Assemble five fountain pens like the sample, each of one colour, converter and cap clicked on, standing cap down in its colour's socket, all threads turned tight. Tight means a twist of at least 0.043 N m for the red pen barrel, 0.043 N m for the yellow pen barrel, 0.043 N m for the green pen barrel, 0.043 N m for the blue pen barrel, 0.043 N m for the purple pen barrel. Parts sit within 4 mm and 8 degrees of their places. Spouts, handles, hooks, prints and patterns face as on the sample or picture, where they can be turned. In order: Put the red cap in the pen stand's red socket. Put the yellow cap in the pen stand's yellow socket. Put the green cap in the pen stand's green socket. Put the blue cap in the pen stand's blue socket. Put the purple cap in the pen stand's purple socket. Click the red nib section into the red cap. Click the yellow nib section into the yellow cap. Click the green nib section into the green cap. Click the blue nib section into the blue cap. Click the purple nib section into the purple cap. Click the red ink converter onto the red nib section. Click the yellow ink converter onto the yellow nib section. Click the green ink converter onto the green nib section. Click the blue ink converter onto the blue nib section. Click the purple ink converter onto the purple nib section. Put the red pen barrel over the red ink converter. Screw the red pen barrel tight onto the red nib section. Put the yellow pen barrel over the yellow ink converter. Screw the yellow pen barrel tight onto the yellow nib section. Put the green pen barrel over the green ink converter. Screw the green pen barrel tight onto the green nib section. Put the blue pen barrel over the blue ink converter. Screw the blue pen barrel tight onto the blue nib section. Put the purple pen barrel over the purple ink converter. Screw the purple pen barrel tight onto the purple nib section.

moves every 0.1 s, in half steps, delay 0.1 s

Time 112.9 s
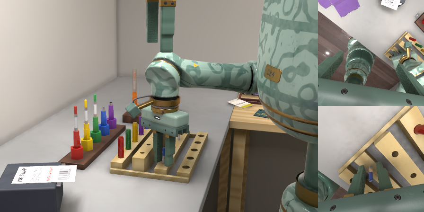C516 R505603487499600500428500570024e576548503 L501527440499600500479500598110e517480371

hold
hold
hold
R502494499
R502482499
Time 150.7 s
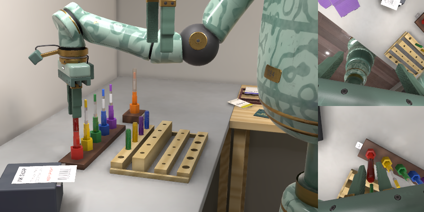C516 R451578499499600500437499578022e524534491 L501527440499600500479500598110e517480371

R500498500500390500500
R502500499502390499500
R502500499502390499500
R500498500500390500500e500504544
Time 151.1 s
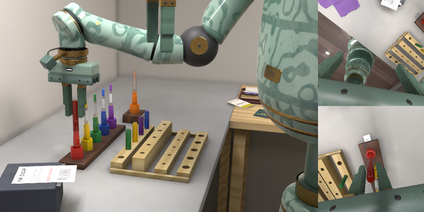C516 R452578499499600501401499517022e524535496 L501527440499600500479500598110e517480371

R500498500500390500500
R503500501499390498500
R503500501499390498500
R502500499500390500500e498498548
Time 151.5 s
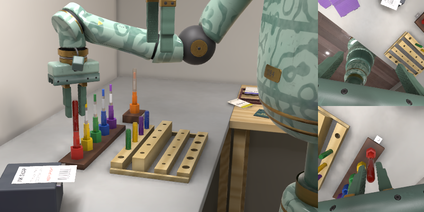C516 R452578499499600500427500432022e523535507 L501527440500600500479500598110e517480371

R500500500500390500500
R501498502500390500500e499498522
R501498502498390501500e501500502
R503500501500390500500e502502496
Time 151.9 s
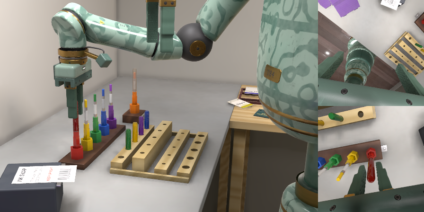C516 R452578499499600500500500400022e523535512 L501527440499600500479500598110e517480371

R500498500500390500500e499500498
R500498500500390500500e499500503
R500498500500390500500e499498503
R501500502502390499500e500500500
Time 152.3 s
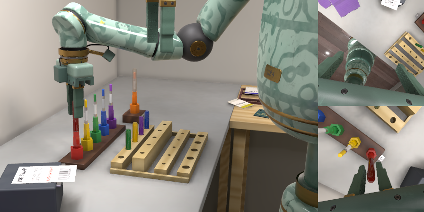C516 R452578499499600500573501431022e523535512 L501527440500600500479500598110e517480371

R500500500502390499500e499500498
R500500500500390500500e499500498
R500498500500390500500e498498508
R502498499500390500500
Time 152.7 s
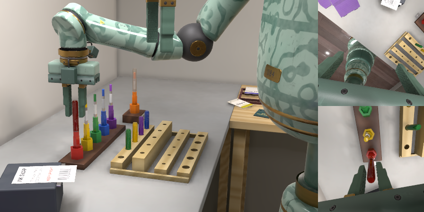C516 R452578499498600500600502496022e523535512 L501527440499600500479500598110e517480371

R500498500500390500500
R500498500502392499500
R500500500502406499500
R500500500499426498500
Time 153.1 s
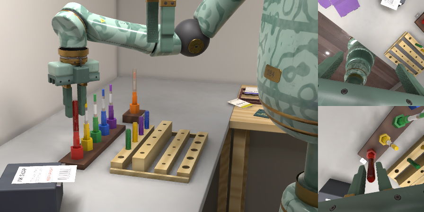C516 R452578499498600501573501569022e522533519 L501527440499600500479500598110e517480371

R500498500499458498500
R501498502500484500500
hold
R502500499
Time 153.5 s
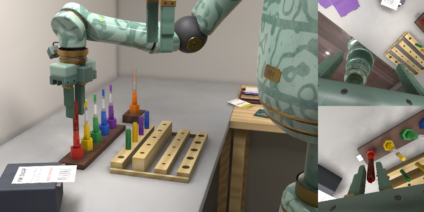C516 R452578499499600500551500586022e521531522 L501527440499600500479500598110e517480371

R502498499500502500488
hold
R500500500
R500500500500500500496
R500500500500502500500
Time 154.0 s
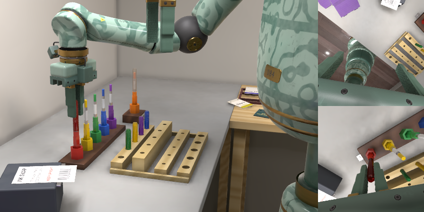C516 R452578499499600500552500586013e521531522 L501527440499600500479500598110e517480371

R500500500500516500496
R500500500500534500504
R500500500500566500500
R501502502498594501500
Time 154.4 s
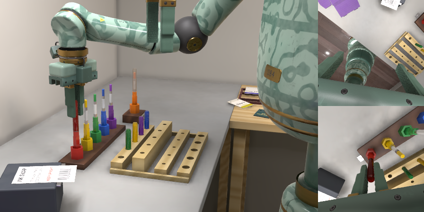C516 R452578499499600500566500575013e521532519 L501527440499600500479500598110e517480371

R503502501499608503500
R503502501501610502500
R500504500500610500500
R500504500500610500500
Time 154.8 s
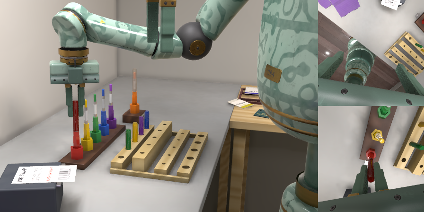C516 R452578499499600500600501505013e523535511 L501527440499600500479500598110e517480371

R502506499500610500500
R502506499501610502500
R502506499501610502500
R500508500500610500500
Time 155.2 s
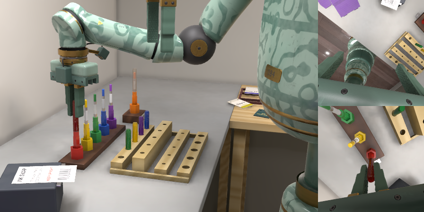C516 R452578499499600500572501431013e524535501 L501527440499600500479500598110e517480371

R500508500500610500500e502496460
R500508500500610500500e504496463
R500508500501610502500e503494461
R500508500501610502500
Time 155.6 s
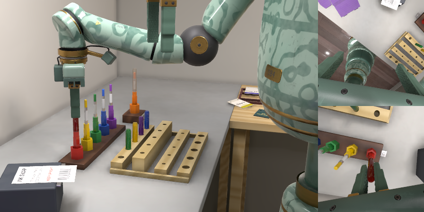C516 R452578499499600500498500400013e524534493 L502527440499600500479500598110e517480371

R500508500500610500500
R500508500500610500500
R500508500500610500500
R500508500500610500500
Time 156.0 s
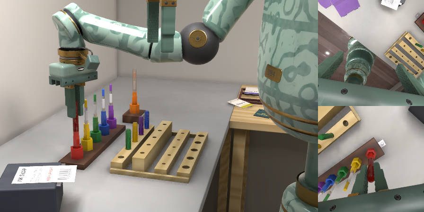C516 R452578499499600500426500433013e523531485 L502527440499600500479500598110e517480371

R500508500500610500500e501496486
R500508500501610502500e504504500
R500508500498610501500e503500498
R500508500498610501500e501502502
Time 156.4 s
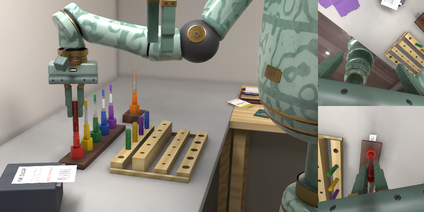C516 R452578499499600501400499508013e523530483 L502527440499600500479500598110e517480371

R500508500500610500500e502500499
R498508501500610500500e501502502
R498508501498610501500e500502500
R499508503498610501500e502500496
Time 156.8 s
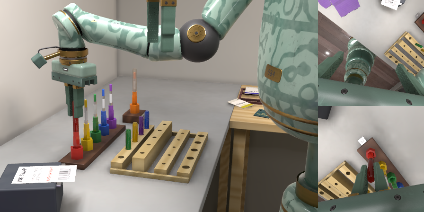C516 R451578499499600501430499572013e522530483 L502527440499600500479500598110e517480371

R501506502500610500500e503502501
R500506500500606500500
R499506503501594502500
R501506502501576502500
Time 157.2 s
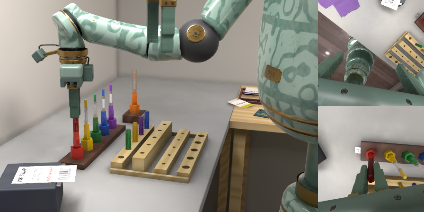C516 R451578499499600500503500600013e522530482 L501527440499600500479500598110e517480371

R501506502500544500500
hold
R499506503500502500500
hold
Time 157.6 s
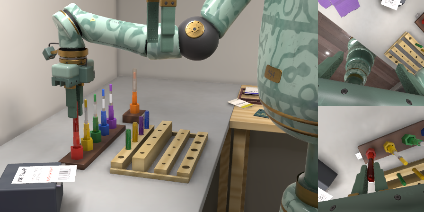C516 R451578499499600500539500592013e522529480 L501527440499600500479500598110e517480371

hold
R500506500500498500510
R500506500500498500509
hold
